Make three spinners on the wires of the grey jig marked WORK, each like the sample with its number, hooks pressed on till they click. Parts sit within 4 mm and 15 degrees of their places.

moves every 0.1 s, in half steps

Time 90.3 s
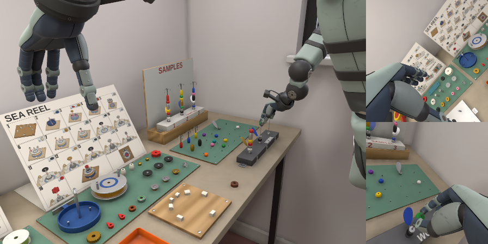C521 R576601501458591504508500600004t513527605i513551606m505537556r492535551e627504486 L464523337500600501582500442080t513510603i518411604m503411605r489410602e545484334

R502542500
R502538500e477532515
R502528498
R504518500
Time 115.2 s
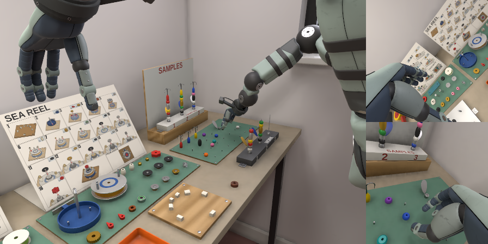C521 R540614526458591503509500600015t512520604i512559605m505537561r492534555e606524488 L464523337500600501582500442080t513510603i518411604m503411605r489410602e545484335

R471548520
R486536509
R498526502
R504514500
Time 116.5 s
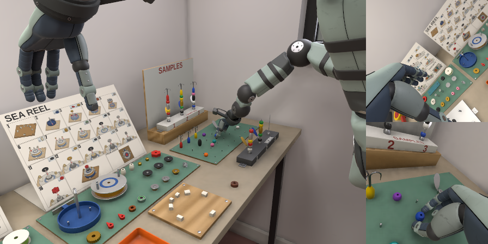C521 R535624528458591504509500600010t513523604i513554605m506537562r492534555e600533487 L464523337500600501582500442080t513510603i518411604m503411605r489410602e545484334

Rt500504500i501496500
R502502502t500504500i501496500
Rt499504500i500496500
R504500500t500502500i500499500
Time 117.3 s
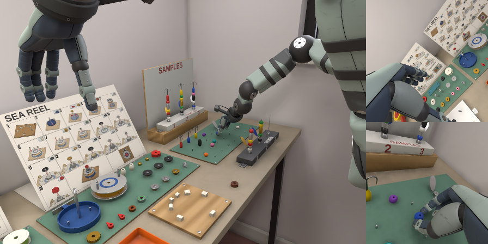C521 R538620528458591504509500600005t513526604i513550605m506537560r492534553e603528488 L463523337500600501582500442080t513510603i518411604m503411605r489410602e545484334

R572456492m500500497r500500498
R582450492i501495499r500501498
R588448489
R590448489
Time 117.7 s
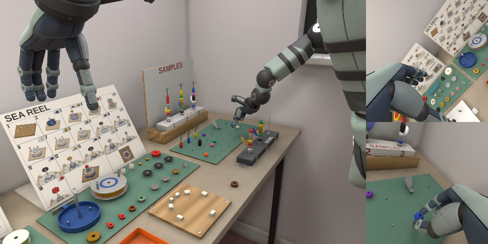C521 R555610526457590504509500600005t513526604i513551605m506537557r492535551e620518492 L464523337500600501582500442080t513510603i518411604m503411605r489410602e545484334

R590450491t501506499i501494498
R588450489i501493498m500500499r500500499
R588450489t501507498
R586454490t501508498i501493498m500500498r500501498
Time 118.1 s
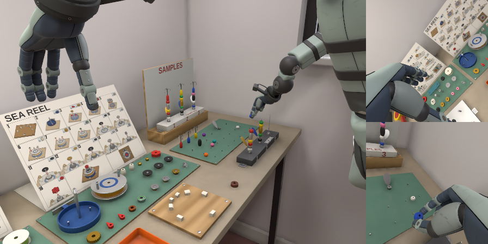C521 R574599524457590504509500600005t513526605i514550605m506537556r492535550e642511492 L464523337500600501582500442080t513510603i518411604m503411605r489410602e545484334

R576460490
R564468493
R548480493m500500499
R534492494t500505499i500495499e544514498
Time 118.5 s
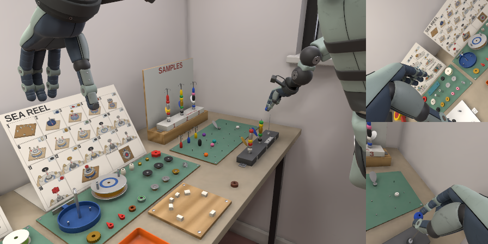C521 R588592522457590504509500600004t513527605i514550605m506537555r492536549e661511490 L464523337500600501582500442080t513510603i518411604m503411605r489410602e545484334

R520506497m500500501r500499501
R508516500
R502512500t500503499m500500502
Ri500499500r500500501
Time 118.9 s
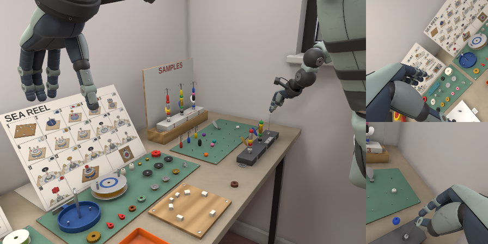C521 R590594522458591504509500600000t513531604i514545605m506537556r492535550e663513491 L464523337500600501582500442080t513510603i518411604m503411605r489410602e545484334

Rt499500501i500500501m499500507r500499506
R502498498t499501501i500498501
Ri500497500
Rt500504500
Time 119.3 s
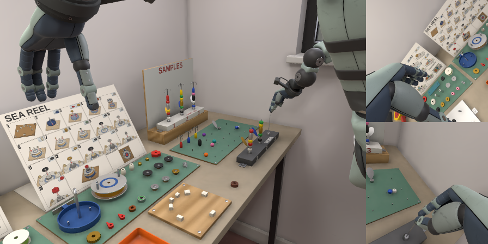C521 R590594522458590504509500600000t513532604i514544606m505537562r492534555e663513491 L464523337500600501582500442080t513510603i518411604m503411605r489410602e545484335

Rt500504500
Rt500503500
Rt501504499i501495499m500500498r500500499
Rm501500497r500500498
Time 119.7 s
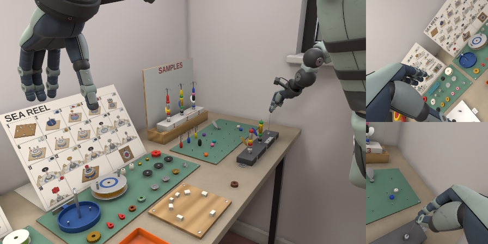C521 R590594522458590504509500600000t513534605i514544606m505537563r492534555e663513491 L464523337500600501582500442080t513510603i518411604m503411605r489410602e545484335

Ri501494498r500500497
Rr500500498
Rt500499499i500502500r499500500
Rt500491500i499511501m500500502r500500502
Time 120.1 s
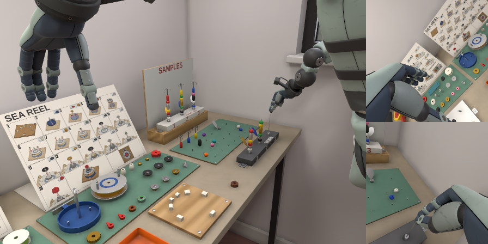C521 R590594522458590504509500600000t513533604i514544605m506537560r491534553e663513491 L464523337500600501582500442080t513510603i518411604m503411605r489410602e545484335

Rt500487500i499515500r500500503
Ri499513500
Rr500500501
hold
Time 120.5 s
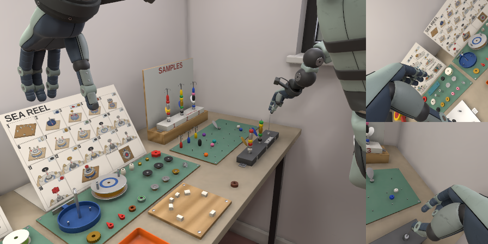C521 R590594522458590504509500600014t513521605i513558605m506537562r492534556e663513491 L464523337500600501582500442080t513510603i518411604m503411605r489410602e545484335

hold
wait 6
R498500502
R490506509500502500500
R479514519500506500500
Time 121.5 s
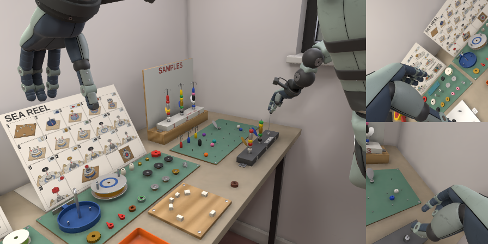C521 R589595522458590504509500600014t513520605i513558605m506537562r492534556e662513491 L464523337500600501582500442080t513510603i518411604m503411605r489410602e545484335

R462526534500514500500
R446536547500520500500
R437548555500526500500
R433556556502530500500
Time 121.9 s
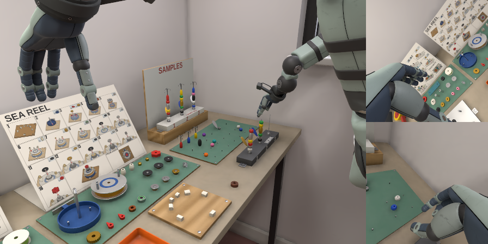C521 R578603533459591509523500597014t513520605i513558605m506537562r492534556e640513494 L464523337500600500582500442080t513510603i518411604m503411605r489410602e545484335

R435562553502530500500
R444562545500524502500
R464560532500516502500
R481554519502508500500
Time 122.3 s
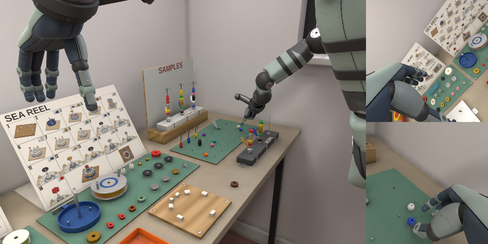C521 R566617543461591517541500591014t513520605i513558605m506537562r492534556e617525494 L463523337500600501582500442080t513510603i518411604m503411605r489410602e545484335

R494540508
R500526502
R504512500
hold
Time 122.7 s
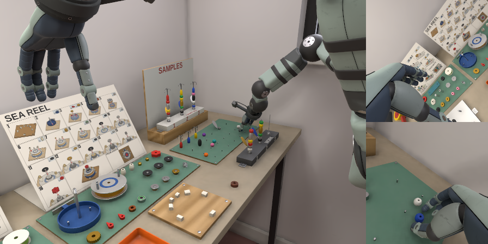C521 R565623544462591518541500591014t513520605i513558605m506537562r492534556e613530494 L464523337500600501582500442080t513510603i518411604m503411605r489410602e545484334

hold
hold
R502504498t500502500i500499500
R502510498t500506500i500496500
Rt500506500i500495500
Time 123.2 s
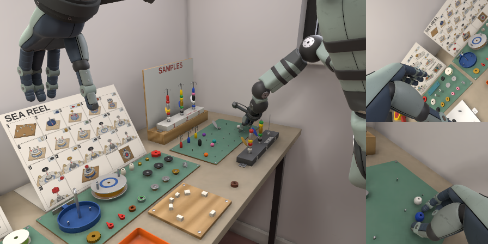C521 R565624544462591518541499591013t513522605i513557606m506537562r492534556e613530494 L464523337500600501582500442080t513510603i518411604m503411605r489410602e545484334

Rt500506500i500495500
Rt499506500i500495500
Rt499506500i500494500
Rt499504500i500496500
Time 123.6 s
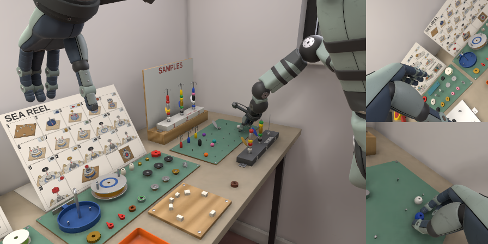C521 R565624543462591518541500591006t513526605i513552606m506537562r492534556e613530494 L464523337500600501582500442080t513510603i518411604m503411605r489410602e545484334

Rt500506498i501495498r500500499
Rt500509497i501493497m500500497r500500497
R504502502
R506488500t499511497i501491498
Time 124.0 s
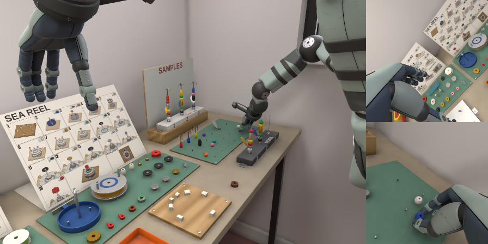C521 R565624543462591518541500591005t514527605i513550605m506537560r492534553e613530494 L464523337500600501582500442080t513510603i518411604m503411605r489410602e545484334

R512472493500498500500m500500497r500500498
R525454481500494500500t500508498i501493498r500500498
R540444468500488500500t502506499i501493498m500500497
R552434457500480500500m500500499r500501499
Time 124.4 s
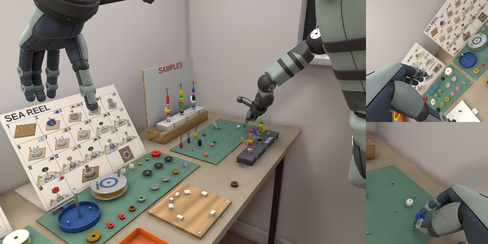C521 R569616540461591516537500593004t512527605i513551606m506537557r492534551e621522494 L464523337500600501582500442080t513510603i518411604m503411605r489410602e545484334

R558428453500472500500e612448502
R560426451498470500500i501494498
R560430451498472500500t501508498i501493498
R552438453500478500500t501509498i501492498
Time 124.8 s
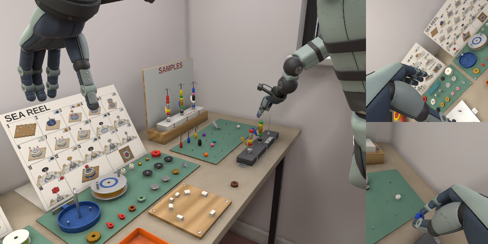C521 R582600529458591507517500599004t513527605i513551606m506537557r492535551e648512493 L464523337500600501582500442080t513510603i518411604m503411605r489410602e545484334

R544450460500484500500t501509497m500500499r500500499
R532464470500490500500t502510497i502491497
R525480479m500500498r500501498
R515500487498498498500t501508498i501492497
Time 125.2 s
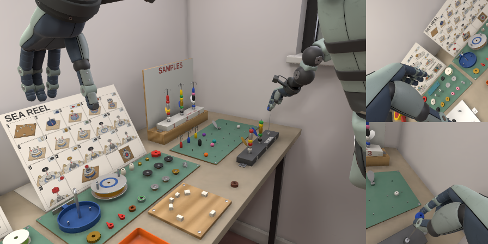C521 R589592522457590504509499600004t513528605i514551606m506537556r492535550e662511490 L464523337500600501582500442080t513510603i518411604m503411605r489410602e545484334

R506514496t501506498i500494498m499500500
R502514500r500499501
R502504500m500500502
hold
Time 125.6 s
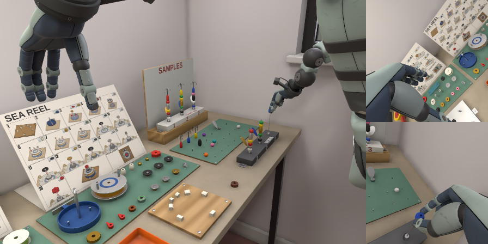C521 R590594521458591503508500600004t513527605i513551606m505537556r492535550e663512490 L464523337500600501582500442080t513510603i518411604m503411605r489410602e545484334

hold
hold
R502502500
R500506500
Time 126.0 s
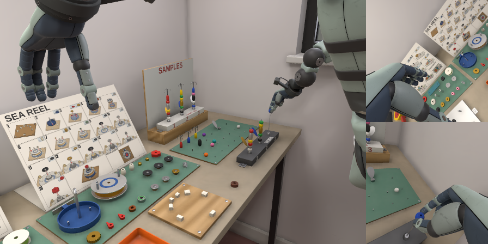C521 R590594521458591503508500600004t513527605i513551606m506537557r492535550e663512490 L464523337500600501582500442080t513510603i518411604m503411605r489410602e545484334

R500508500
R502508500
R502508498
R502508498
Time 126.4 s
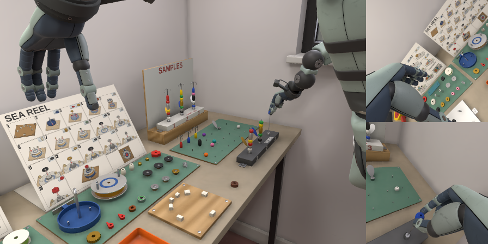C521 R590596522458591503508500600004t513527605i513551606m506537557r492535550e662513491 L464523337500600501582500442080t513510603i518411604m503411605r489410602e545484334

R502510498
R502516500
R502526500
R502536500e491524515
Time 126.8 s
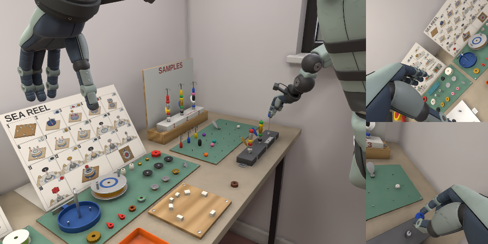C521 R590600521458591503508500600004t513527605i513551606m506537557r492535550e661515492 L464523337500600501582500442080t513510603i518411604m503411605r489410602e545484334

R502546500e487530519
R502550498
R502548498
R502544500
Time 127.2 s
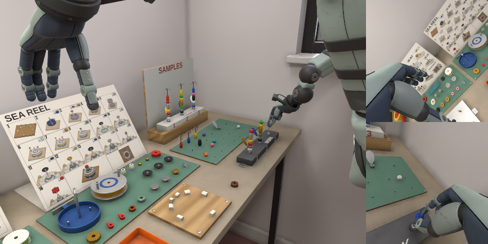C521 R590611521458591503508500600004t513527605i513551606m506537557r492535550e658521496 L464523337500600501582500442080t513510603i518411604m503411605r489410602e545484335

R502532500
R502520498
R502510498
hold
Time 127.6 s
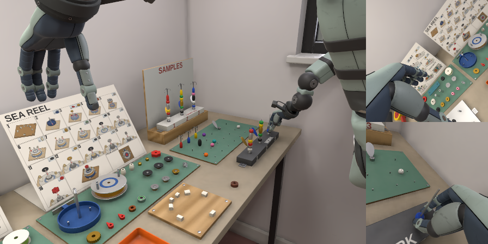C521 R590616521458591503508500600004t513527605i513551606m506537557r492535550e656524497 L464523337500600501582500442080t513510603i518411604m503411605r489410602e545484335

hold
hold
R502500498t501503499i501497499
R502502500t500499500i500499500
Ri500501500
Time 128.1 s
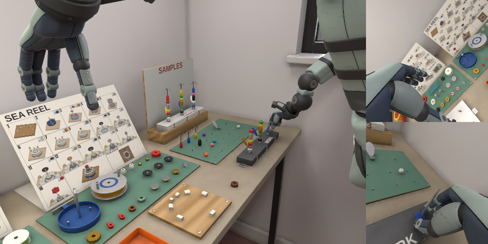C521 R590616521458591503508500600005t513527605i513551606m506537557r492535550e656524497 L464523337500600501582500442080t513510603i518411604m503411605r489410602e545484335

R502498500
R502486498t500499500i500501500
R502472498t500499500i500502500
R500454498t500495500i499505500
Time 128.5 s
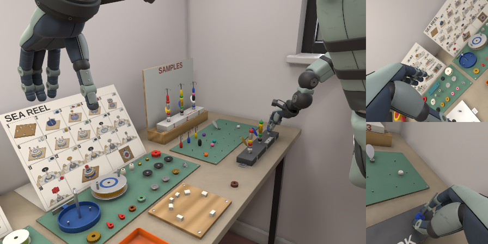C521 R590614521458591503508500600007t513525605i513553606m506537557r492535550e657522497 L464523337500600501582500442080t513510603i518411604m503411605r489410602e545484335

R496440500t500494500i500506500m500499502r500499503
R484438509t500496500m500499503r500499504
R467446520m500500504r500499504
R444462533502500500500m500499503r500500503
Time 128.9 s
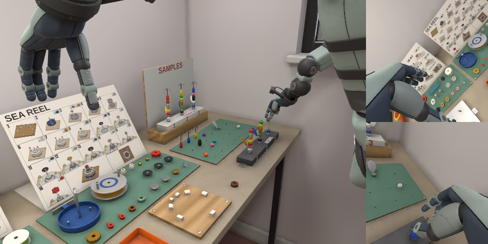C521 R586602524458591503508500600014t513520605i513558606m506536559r492534553e656515494 L464523337500600501582500442080t513510603i518411604m503411605r489410602e545484335

R424476544m500500502e424486502
R414492549m500500502e414500505
R414504549
R414516549
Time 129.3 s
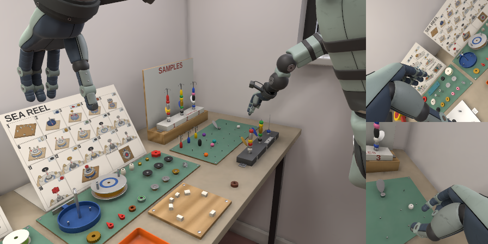C521 R568600534458591504508500600015t513520605i513559606m506536562r492534555e638514494 L464523337500600500582500442080t513510603i518411604m503411605r489410602e545484335

R416524548500502502500
R418532546
R424540544
R434550540
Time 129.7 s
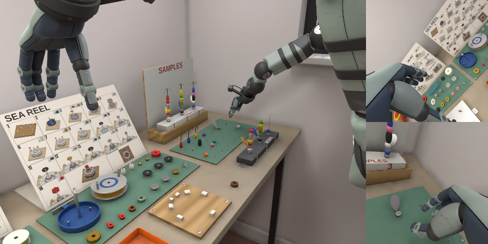C521 R550607544458591503509500600015t513520605i513559606m506536562r492534555e618522494 L464523337500600501582500442080t513510603i518411604m503411605r489410602e545483335

R446556533
R465556522
R485552511
R496540504502500502500
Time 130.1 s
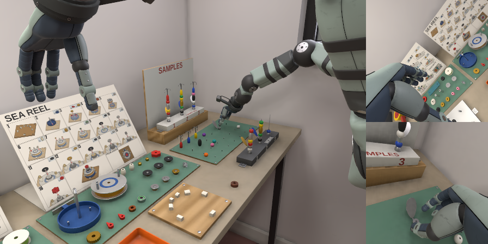C521 R541619549458591503509500600015t513520605i513559606m506536562r492534555e607535492 L464523337500600501582500442080t513510603i518411604m503411605r489410602e545483335

R502526502
R502512500
hold
hold
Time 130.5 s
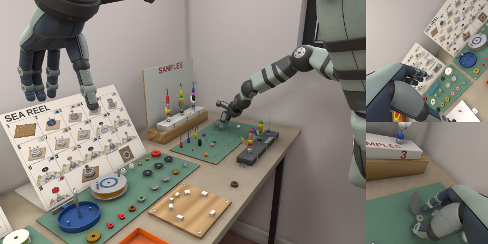C521 R541623550457590504509500600015t513520605i513559606m506536562r492534555e606538492 L464523337500600501582500442080t513510603i518411604m503411605r489410602e545483334

hold
R504498500
hold
R504498500
R504496500
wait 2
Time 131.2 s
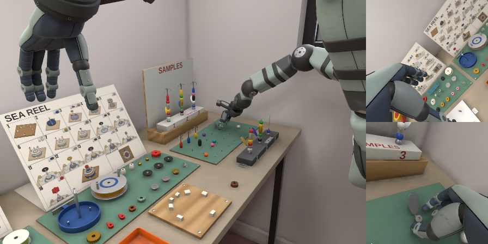C521 R541623550457590504509500600015t513520605i513559606m506536562r492534555e606538492 L464523337500600501582500442080t513510603i518411604m503411605r489410602e545483335

hold
R502490500
R504482498
hold
R502498498
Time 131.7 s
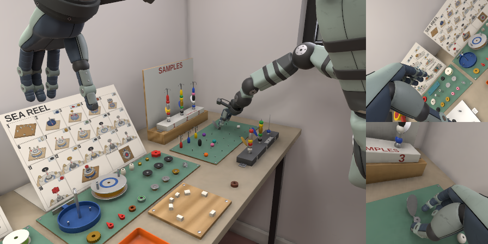C521 R541621550457590504509500600015t513520605i513559606m506536562r492534555e607536492 L464523337500600501582500442080t513510603i518411604m503411605r489410602e545483335

R502508500
R500514500
hold
R502502498
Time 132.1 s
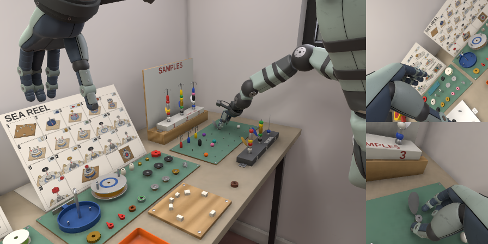C521 R541623550458590504509500600015t513520605i513559606m506536562r492534555e606538492 L464523337500600501582500442080t513510603i518411604m503411605r489410602e545483335

hold
hold
R502504500t500503500i500496500
R502510500t500506500i500493500
hold
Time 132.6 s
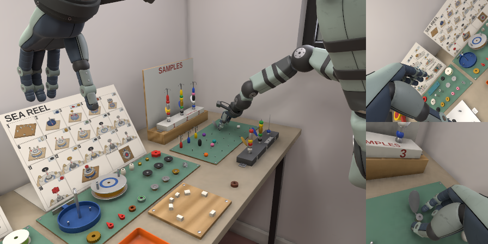C521 R541624550458590504509500600011t513522605i513556606m506536562r492534555e606538492 L464523337500600501582500442080t513510603i518411604m503411605r489410602e545483334

Rt500505500i500492500
Rt500506500i501493500
Rt500505500i501492500
hold
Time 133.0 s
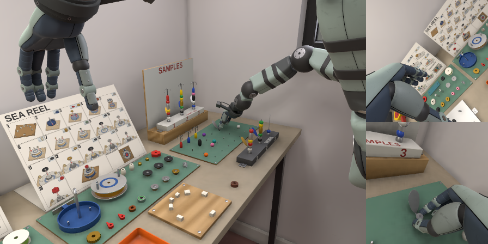C521 R541624550457590504509500600003t513527605i513549607m506536562r492534555e606538492 L464523337500600501582500442080t513510603i518411604m503411605r489410602e545483335

Rt500505498i501493497
Rt500510497i502489496m500500497r500500498
Rt500507497i501493497
R502500498t500506498i501495498r500500497
